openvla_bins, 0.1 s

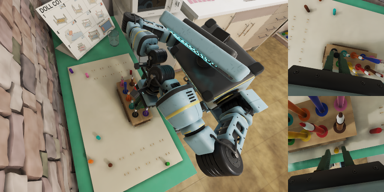R -1 -77 795, -32 54 78, -39 -82 41, 33. L -31 43 604, -44 55 71, -38 -83 41, 15. Base. Camera 719, 10 -48 -87

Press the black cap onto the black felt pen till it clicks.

128 128 128 128 128 128 77 128 128 128 128 128 128 0 128 128 128
